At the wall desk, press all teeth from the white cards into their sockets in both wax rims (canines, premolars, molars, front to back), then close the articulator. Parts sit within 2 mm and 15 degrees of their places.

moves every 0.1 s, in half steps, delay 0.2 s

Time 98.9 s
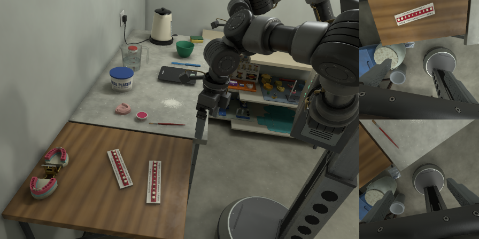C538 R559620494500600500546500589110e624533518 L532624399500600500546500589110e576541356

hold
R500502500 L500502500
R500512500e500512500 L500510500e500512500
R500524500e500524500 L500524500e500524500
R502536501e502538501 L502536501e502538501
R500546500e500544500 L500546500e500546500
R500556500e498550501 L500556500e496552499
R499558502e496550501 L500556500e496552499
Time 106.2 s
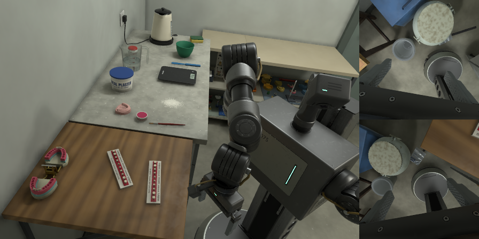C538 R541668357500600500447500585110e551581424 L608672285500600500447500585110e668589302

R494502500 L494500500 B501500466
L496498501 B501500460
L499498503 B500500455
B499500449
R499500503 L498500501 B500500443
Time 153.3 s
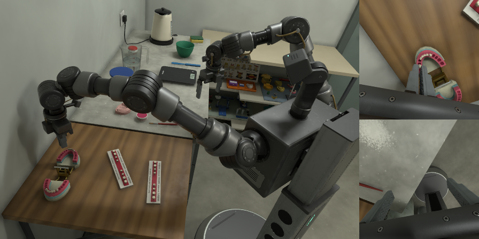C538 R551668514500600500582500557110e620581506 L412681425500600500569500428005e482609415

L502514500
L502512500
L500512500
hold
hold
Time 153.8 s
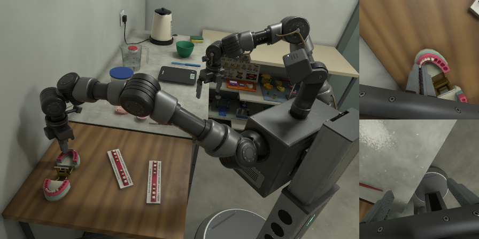C538 R551668514500600500582500557110e620581506 L412685424500600500569500428005e482610413

hold
L500508500500500500511
hold
hold
hold
L500500500
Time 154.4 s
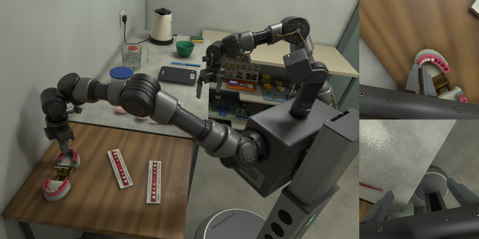C538 R551668514500600500582500557110e620581506 L412686424500600500570500428016e482610413

L506490499500498500500
L515476495500492500500
L539464490500484500500
L563460480500478500500
L588464473500474500500
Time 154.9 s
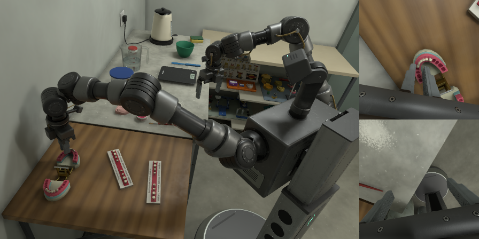C538 R551668514500600500582500557110e620581506 L415683424500600500573500432016e484606411

L605470467500472500500
L613478465500472498500
L617484463500472498500
L617490463500472498500e557476394
L617494463500472498500e558484398
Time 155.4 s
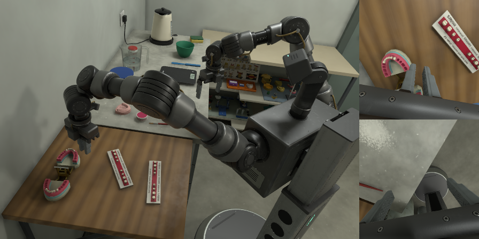C538 R551668514500600500582500557110e620581506 L442676415499600500587501452016e496594387

L619498462500472498500
L619500462500472498500
L617504463500472498500
L617508463500472498500
L617512465500472498500
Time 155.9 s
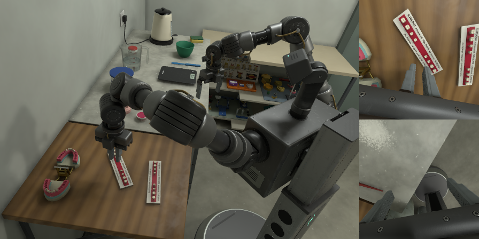C538 R551668514500600500582500557110e620581506 L469676406499600501596501473016e510593362

L615514465500472498500
L603518468499472496500
L584522474499472496500e546508459
L557524482500474498500e529508473
L535522490500478498500
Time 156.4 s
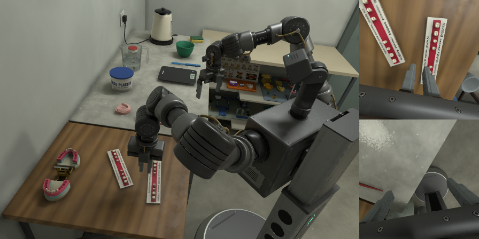C538 R551668514500600500582500557110e620581506 L491680400499600500600501493016e523596346

L518514496500486498500
hold
hold
L500498500
hold
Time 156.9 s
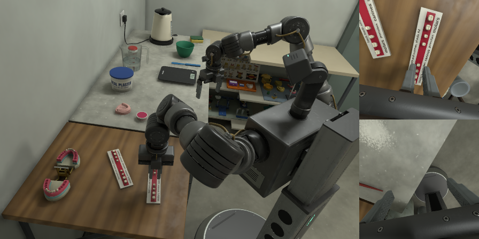C538 R551668514500600500582500557110e620581506 L496683398500600500600500503016e525597344

L500510500
L500530500
L500540500e480514502
L500538500e490494512
L500526500e505474523
L502516500e512466526
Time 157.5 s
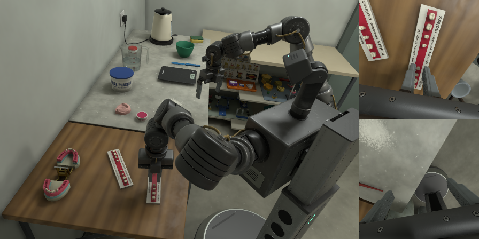C538 R551668514500600500582500557110e620581506 L496689398500600500600500503016e522599345

L502508500e511472522
L500504500e507484513
hold
hold
L500498500500500500497
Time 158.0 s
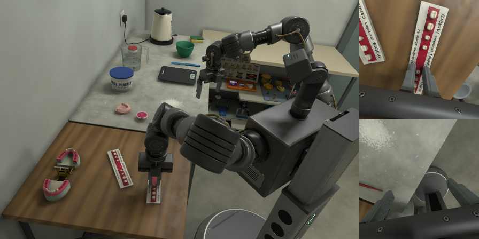C538 R551668514500600500582500557110e620581506 L496692398500600500600500503016e524594349

hold
hold
L500500500500500500497
hold
L500500500500500500497
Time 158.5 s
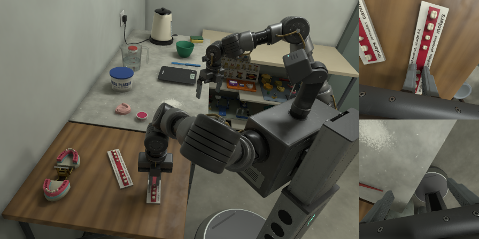C538 R551668514500600500582500557110e620581506 L496691398500600500600500503009e524594349

hold
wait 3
L498486500500504500497e504506491
L494470499500506500500e504514483
L474452495500512500500e499522478
L455444491500518500500e494512489
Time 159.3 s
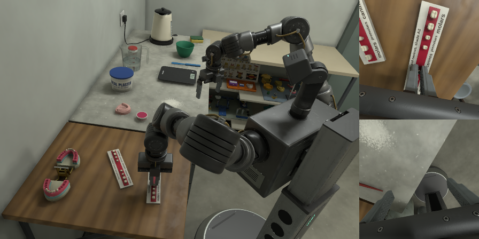C538 R551668514500600500582500557110e620581506 L496690398500600500600500502007e524595347

L424446488500522500500
L402456482500522500500
L385468480498522500500
L381480479498522500500
L379488479498522502500
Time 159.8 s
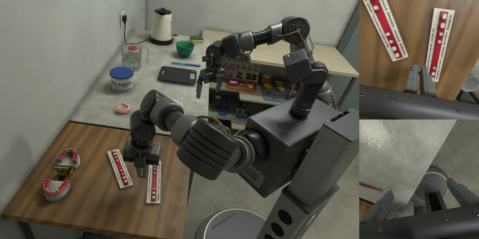C538 R551668514500600500582500557110e620581506 L477677395501600500599499485007e520595350

L379494479500520502500
L378498477500520502500
L378502477500522502500
L377504477498522502500
L379506479498522502500
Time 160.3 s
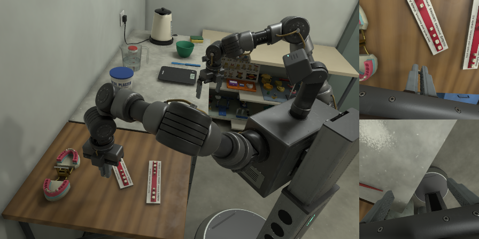C538 R551668514500600500582500557110e620581506 L451675390501600501595499470007e506595365

L391506480498522502500
L411506484498522502500
L434504488500520502500
L455502491500516502500
L476500493500510502500
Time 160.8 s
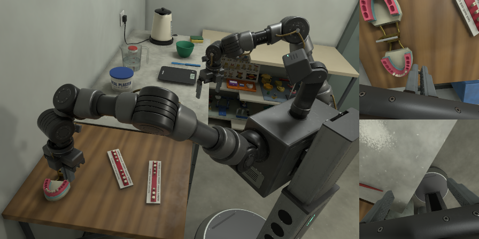C538 R551668514500600500582500557110e620581506 L425677385501600500587499451007e491600384

hold
hold
hold
L500518502
L500534502
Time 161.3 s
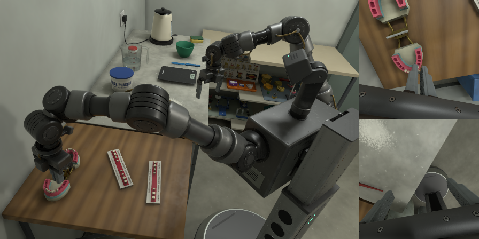C538 R551668514500600500582500557110e620581506 L422677384500600500585500447007e490602386

L500540502
L500532500500502500500
L502522500500512500500
L504514499500520500500
L502510500498518500500
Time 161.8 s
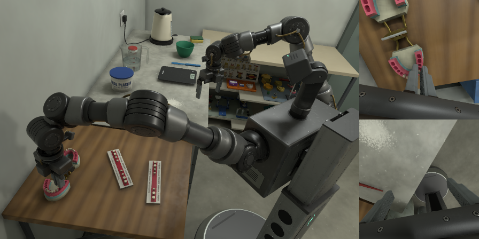C538 R551668514500600500582500557110e620581506 L422684385500600500584500445007e488605383

L502510500
L500508500
hold
hold
L500506500502500500509
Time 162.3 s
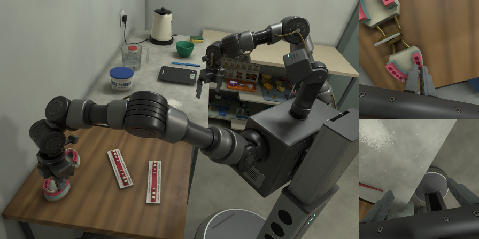C538 R551668514500600500582500557110e620581506 L422685385500600499579500439007e488605383

hold
hold
hold
L502496500500498500500
L502486502500492500500
L512472508500484500500
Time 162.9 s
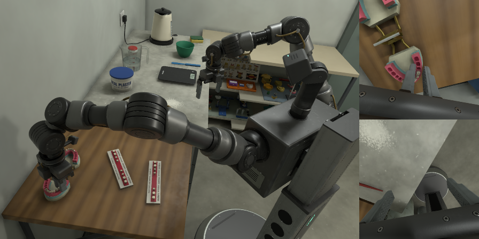C538 R551668514500600500582500557110e620581506 L422686384500600500579500439016e489605382

L524462515500472500500
L540460526500464500500
L554464533500458500500
L564472539500458500500
L571480544500460498500
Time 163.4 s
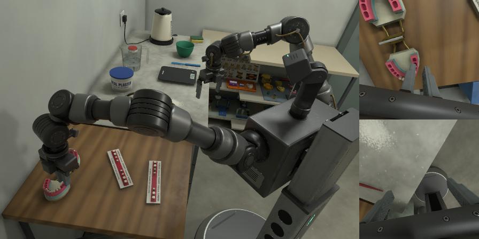C538 R551668514500600500582500557110e620581506 L429679389500600500591500459016e494600379

L573488546500460498500
L573494546500460498500e529490463
L571498546500460500500e528488469
L573502546500460500500e530484477
L573508546502458498500e522492479
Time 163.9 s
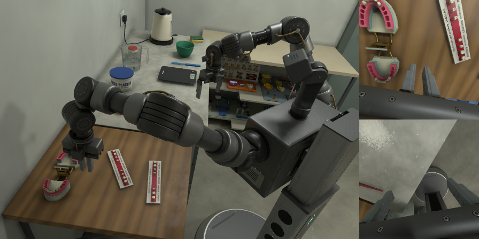C538 R551668514500600500582500557110e620581506 L446676399499600499600501492016e501596370

L573514544502458498500
L566520541502458498500
L555524535500460500500
L538524525502462500500
L524522515502466500500
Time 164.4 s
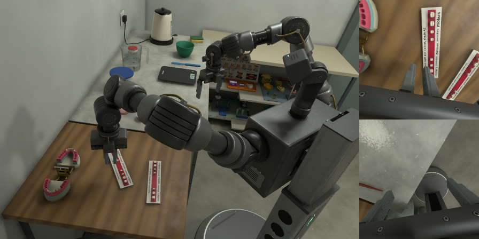C538 R551668514500600500582500557110e620581506 L461679409500600500597500522016e504597365

L512518508502474498500
hold
hold
L500498500500500500500
hold
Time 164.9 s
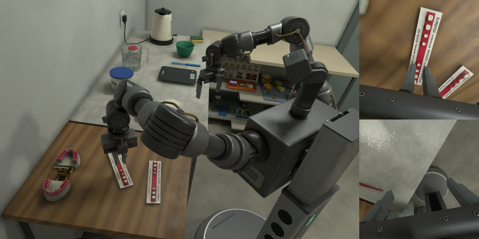C538 R551668514500600500582500557110e620581506 L465683412500600500591500542016e502600363

L500502500
L500520500
L502538502
L502542500
L500534500
L500522500
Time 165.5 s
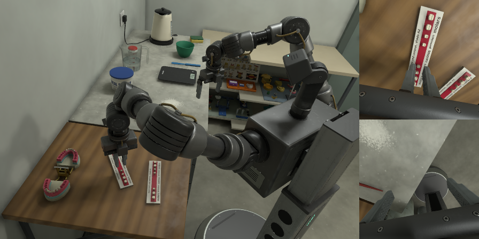C538 R551668514500600500582500557110e620581506 L465687412500600500591500542016e500603362

L502512502
L502506500
L500502500
hold
L500500500500500500497
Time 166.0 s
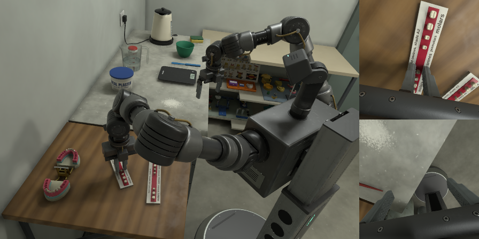C538 R551668514500600500582500557110e620581506 L465692412500600500591500542016e499605362

hold
hold
L500498500500500500497
hold
L500498500500500500497
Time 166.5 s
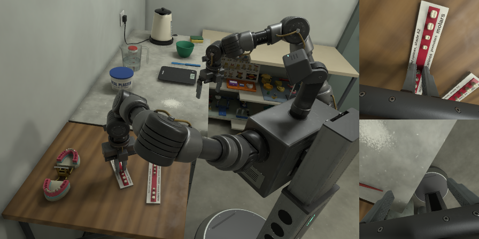C538 R551668514500600500582500557110e620581506 L465692412500600500591500542009e499605362

hold
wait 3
L498486500500500500497
L495470497
L481450490500498500500
L463442481e523458522
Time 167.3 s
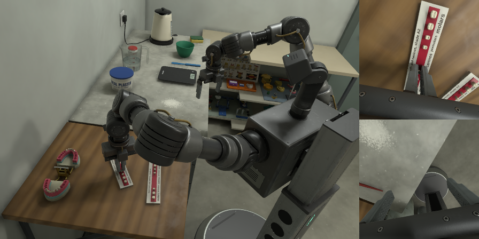C538 R551668514500600500582500557110e620581506 L464689411500600500591500542007e500603362

L434442471500496500500e516458535
L414452459
L400468452498496500500
L395480449
L393490447
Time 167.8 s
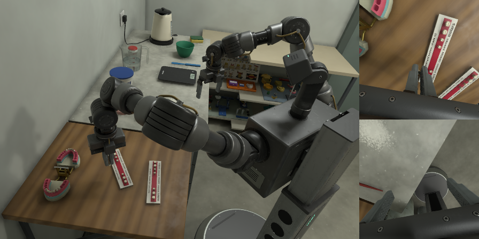C538 R551668514500600500582500557110e620581506 L449677404501600500590499544007e501596370

L391496448500496502500
L391502448
L393506447
L404508451498498500500
L420508460498496500500
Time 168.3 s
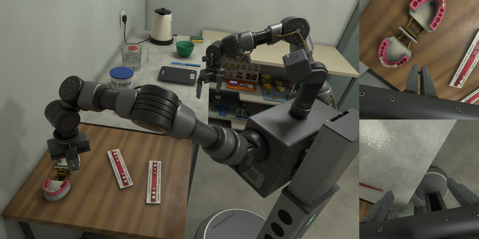C538 R551668514500600500582500557110e620581506 L426676393500600500589499546007e489602388

L443504471
L461502480
L481500488500498502500
hold
hold
